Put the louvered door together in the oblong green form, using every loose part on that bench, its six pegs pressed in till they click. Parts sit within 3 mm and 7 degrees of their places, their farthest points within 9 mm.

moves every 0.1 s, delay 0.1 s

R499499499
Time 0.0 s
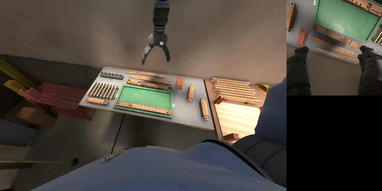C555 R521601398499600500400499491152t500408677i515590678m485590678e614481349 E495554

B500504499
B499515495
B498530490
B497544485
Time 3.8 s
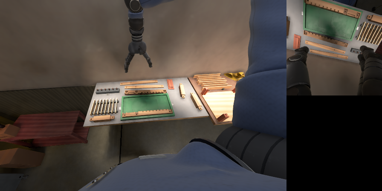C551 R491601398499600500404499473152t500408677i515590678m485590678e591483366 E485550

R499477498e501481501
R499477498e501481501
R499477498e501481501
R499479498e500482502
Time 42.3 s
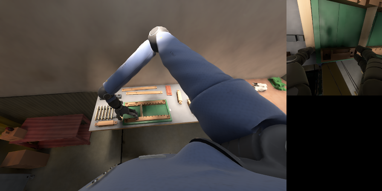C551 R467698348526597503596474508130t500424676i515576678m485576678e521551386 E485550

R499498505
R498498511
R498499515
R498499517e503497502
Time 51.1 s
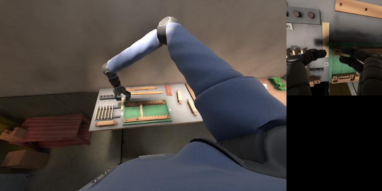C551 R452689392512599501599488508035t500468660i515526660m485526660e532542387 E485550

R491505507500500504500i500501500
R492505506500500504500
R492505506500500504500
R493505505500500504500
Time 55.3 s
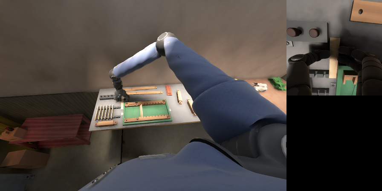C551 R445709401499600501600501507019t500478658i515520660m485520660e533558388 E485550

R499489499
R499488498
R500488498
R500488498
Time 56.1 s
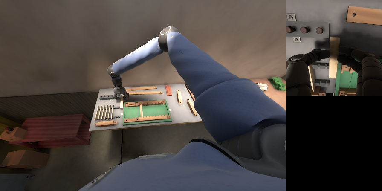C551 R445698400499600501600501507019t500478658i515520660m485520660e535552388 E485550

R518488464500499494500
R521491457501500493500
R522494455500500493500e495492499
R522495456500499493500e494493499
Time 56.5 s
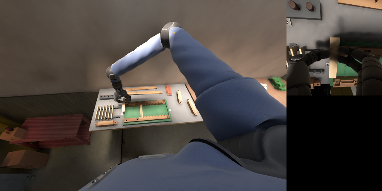C551 R453694385506600502600493507019t500478658i515520660m485520660e537547388 E485550

R518498464500499494500
R511504476500500495500
R506506487
hold
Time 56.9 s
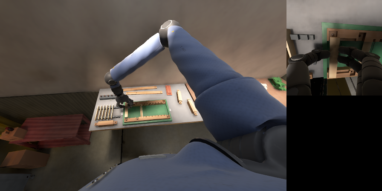C551 R460695373514599502599486508019t500478658i515520660m485520660e534545388 E485550

R500500497
hold
hold
hold
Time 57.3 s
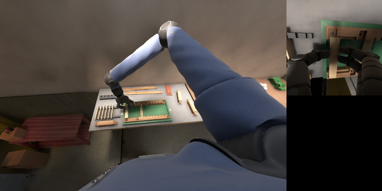C551 R461695372514599502599486508019t500478658i515520660m485520660e534546388 E485550

hold
R499500499499500499500
R499501499
R499502499499500499500
R500501499
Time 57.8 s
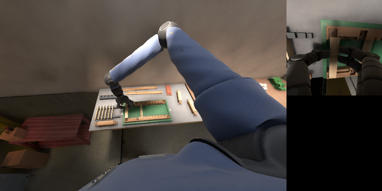C551 R461696372515599501599485508019t500478658i515520660m485520660e533547388 E485550

R500502499m500493496
R500504499
R499505499
R499503499
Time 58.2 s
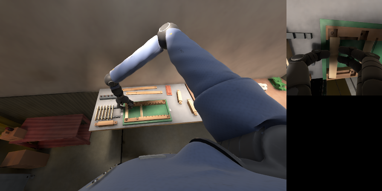C551 R461698372515599500598485508019t500478659i515520660m485520660e533548388 E485550

R499502499
R499501498
hold
hold
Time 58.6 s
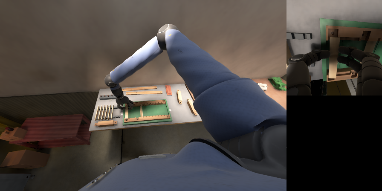C551 R461699372515599500598485508019t500478659i515520660m485520660e533549388 E485550

R500499499
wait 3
Rt500503499i500497499m500497499
Rt500501500i500499500m500499500
Rt500498500i500502500m500502500
Rt500497500i500503500m500503500
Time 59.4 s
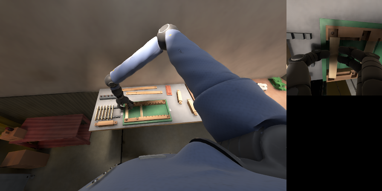C551 R461699372515599500598485508019t500478659i515520660m485520660e533549388 E485550

Rt500495500i500506500m500506500
Rt500493500i500508500m500508500
hold
hold
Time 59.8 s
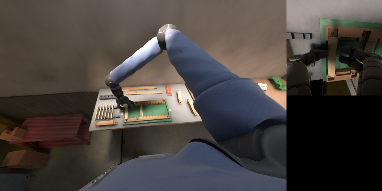C551 R461699372515599500598485508030t500472659i515525660m485525660e533549388 E485550

Rt500499500
hold
R499495499
R499488499
R499482499
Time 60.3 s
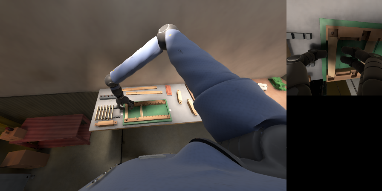C551 R461698372515599500598485508037t500469659i515529660m485529660e533549388 E485550

R500481498500500502500
R500481498500500505500
R501481499500500508500
R501483500500500509500
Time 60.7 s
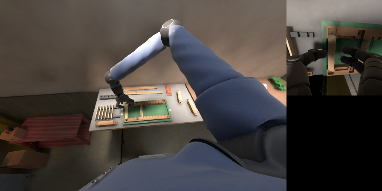C551 R461691372512599500599488508037t500469659i515529660m485529660e538544389 E485550

R501487499499500508500
R499491498499500506500
R499495499
hold
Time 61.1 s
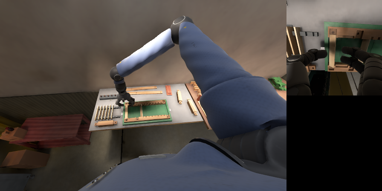C551 R460686372501600500600499508037t500469659i515529660m485529660e549542389 E485550

hold
hold
Rt500498503i500503503m500502503
Rt500489511i500515512m500515512
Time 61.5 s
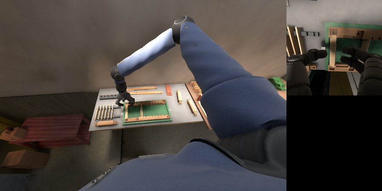C551 R461686372500600500600500508037t500469659i515529660m485529660e550542389 E485550

Rt500463520i500537519m500537519
Rt500451515i500546515m500546515
Rt500456505i500539506m500539506
hold
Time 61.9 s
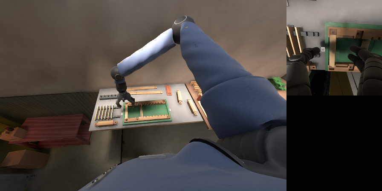C551 R461686372500600500600500508108t500434679i515565679m485565680e550542389 E485550

Rt500489498i500512498m500512498
Rt500496498
Rt500498499
R499498498t500507499i500492499m500493499
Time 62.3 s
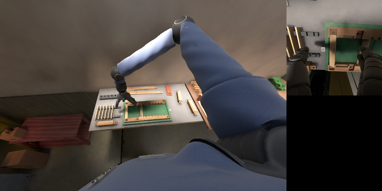C551 R461686372500600500600500508152t500409677i515589679m485589679e550542389 E485550

R499497498t500512500i500489500m500489500
R499495499t500512499i500490499m500490499
R500494499t500509499i500490499m500490499
R500494498t500507500i500489500m500490500e502495500
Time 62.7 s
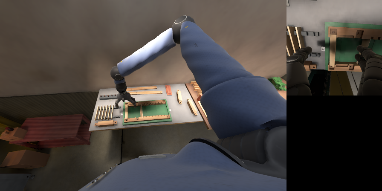C551 R461685372500600500600500508136t500420677i515578678m485579679e550541389 E485550

R501495498500500501500t500506500i500488500m500488500
R501497498500500503500t500506500i500488500m500488500
R502499497500500504500t500507500i500488500m500489500
R502499497500500504500t500508500i500488500m500488500
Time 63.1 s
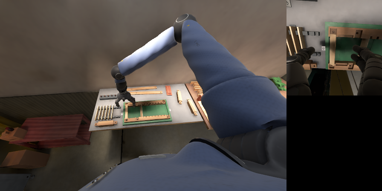C551 R461684372498600500600502508113t500429676i515564678m485565678e552540389 E485550

R502500497500500505500t500508500i500488500m500488500
R502500497500500505500t500509500i500488500m500488500
R502500497500500506500t500509500i500488500m500488500
R501500496499500506500t500509500i500488500m500488500
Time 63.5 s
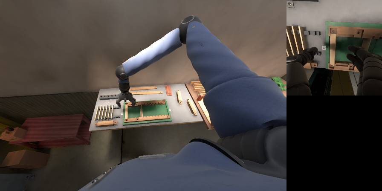C551 R462684371492600500599508508088t500439677i515549678m485550678e559542389 E485550

R502501497499500506500t500509500i500488500m500488500
R502501497500499506500t500511500i500488500m500488500
R502501497500500507500t500512500i500488500m500488500
R502501496499500507500t500512500i500488500m500488500
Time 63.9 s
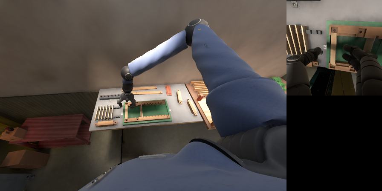C551 R463685370483599499598517509062t500451677i515535678m485536678e568545389 E485550

R502501497499500507500t500512500i500488500m500488500
R502501497500500506500t500512500i500495500m500494500
R502501496500500506500t500512500i500495500m500494500
R502501496499500507500t500512500
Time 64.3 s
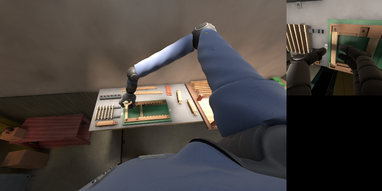C551 R463685369474597498596526508033t500466677i515522678m485522678e578549388 E485550

R503501497499500507500t500502499i500497499m500497499
R503501497500500507500t500508497i500492497m500492497
R502501497500500507500t500501500i500499500m500499500e524508494
R502501497499500507500t500508499i500496499m500495499
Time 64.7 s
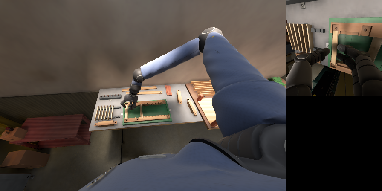C551 R464686368465594498593535508019t500475675i515517677m485517677e588553386 E485550

R502501497499499506500t500512496i500492497m500492497
R501501497500500506500t500500501i500503501m500503501
R501501497500500506500t500496502
R502501497500500506500
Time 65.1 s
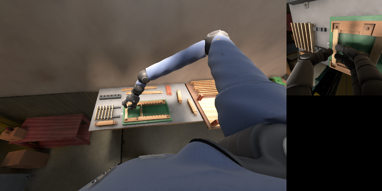C551 R465686368457590497590543508004t500485674i515512676m485512676e596555383 E485550

R502501497499500506500
R502501497499500506500
R501501497500500506500m500501500
R501501497500500506500
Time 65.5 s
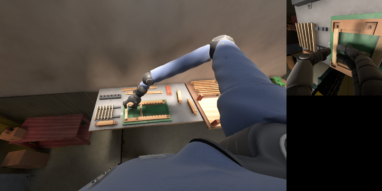C551 R466687367450586496586550508016t500479676i515518678m485518678e604560380 E485550

R501501497500500506500
R502501498500500506500
R501501497500500505500
R501501498499500505500
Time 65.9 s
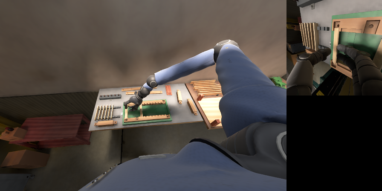C551 R466688366443582496582557508017t500479676i515518678m485519678e611564377 E485550

R501501497499500505500
R501502497500500505500
R501501498500500505500
R500501498500500505500
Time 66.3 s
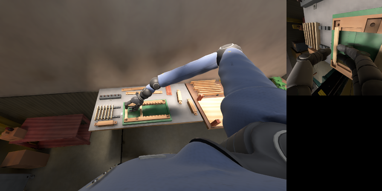C551 R467688366438578495578563507017t500479676i515519678m485519678e616568374 E485550

R500501498500500504500
R500501498500500504500
R501501498500500503500
R501501498500500503500
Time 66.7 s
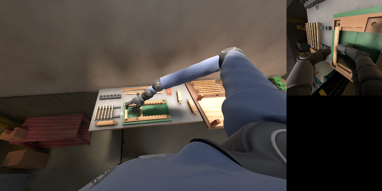C551 R467689366433574495574567507017t500479676i515519678m485519678e620571372 E485550

R500501498500500503500
R499502498
R499502499
R499501499
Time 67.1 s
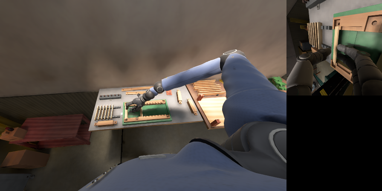C551 R467690365430571495571570507017t500479676i515519678m485519678e622573370 E485550

R500501499
hold
hold
hold
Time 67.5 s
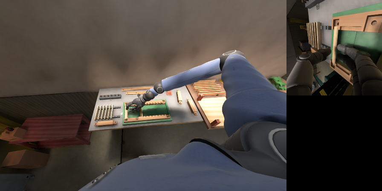C551 R468691365430571495571570507017t500479676i515519678m485519678e622574370 E485550

R498504499499500500500
R498509499e496503501
R497510499
R496507498
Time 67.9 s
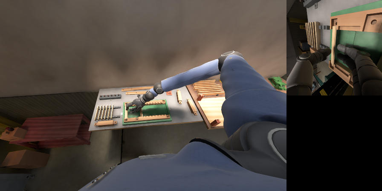C551 R467694366430571494571570506017t500479676i515519678m485519678e621575371 E485550

R495506498
R495502499
R494501499
R494501498
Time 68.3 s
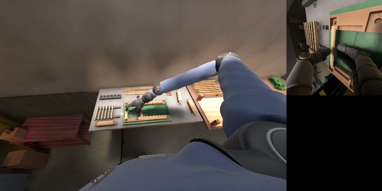C551 R466697365430571494571570506017t500479676i515519678m485519678e619577371 E485550

R494501498
R494501498
R495499498
R497497498
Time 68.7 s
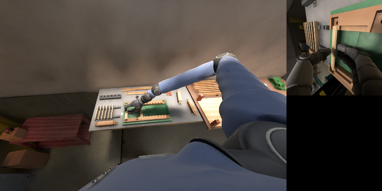C551 R463698365430571494571570506017t500479676i515519678m485519678e616578372 E485550

hold
hold
hold
R498498499t500504500i500495500m500495500
hold
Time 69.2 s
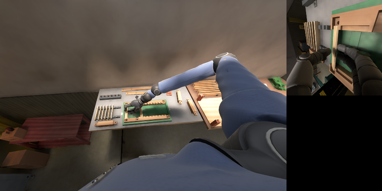C551 R463697365430571494571570506017t500480676i515518678m485519678e616578373 E485550

Ri500495500m500495500
Rt500504501i500495500m500495500
Ri500495500m500495500
Rt500504500i500495500m500495500
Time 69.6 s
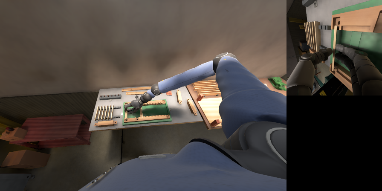C551 R463697365430571494571570506005t500485677i515512678m485512678e616578373 E485550

Rt500501500i500499500m500499500
Rt500510496i500493497m500493497
Rt500519491i500486493m500486493
Rt500525487i500481491m500481491
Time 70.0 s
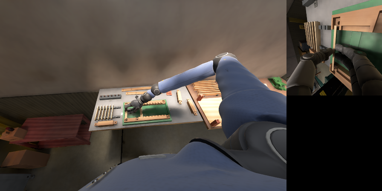C551 R463697365430571494571570506002t500486677i515511678m485511678e616578373 E485550

hold
Ri500481491m500481491
R499496498
R500487498
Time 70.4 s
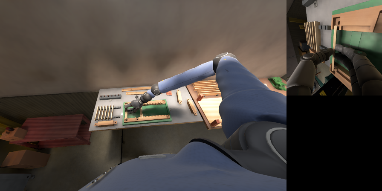C551 R463697365430571494571570506000t500488676i515510678m485510678e616578373 E485550

R504478499
R520477501500500498500
R537482503499499496500e530475488
R550490503499499495500e536475483
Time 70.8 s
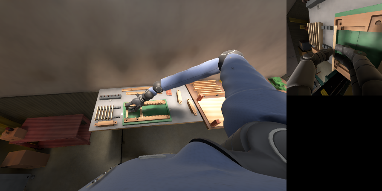C551 R469690365432573494572569506000t500488676i515510678m485510678e621574371 E485550

R555495503499499494500e538479479
R557497504500499494500e538482476
R557497504500499494500e537481475
R554498503499499494500
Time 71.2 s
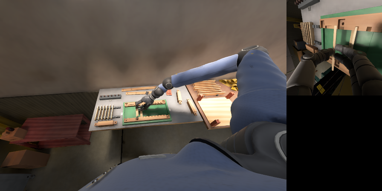C551 R491688367437577494577563507000t500488676i515510678m485510678e636564363 E485550

R550498503499499495500
R538503502499499496500
R523507502500500497500
R510506501
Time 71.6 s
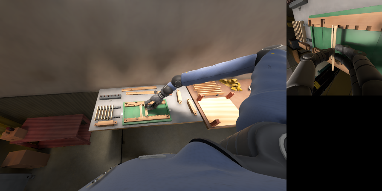C551 R510688369442581492581559507000t500488676i515510678m485510678e648559353 E485550

hold
R499499499500499499500
hold
hold
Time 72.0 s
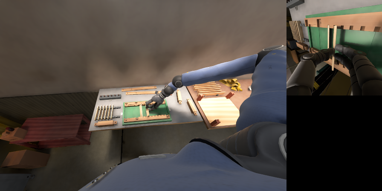C551 R512690369443582492581558507000t500488676i515510678m485510678e649560352 E485550

R499499498
R498501498500500501500
R497503498501500502500
R496503498501501503500
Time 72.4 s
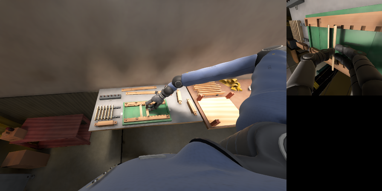C551 R511690369442581492581558507000t500488676i515510678m485510678e649560352 E485550

R496503498501501503500
R497503498
R498502499
R497501500499500500500
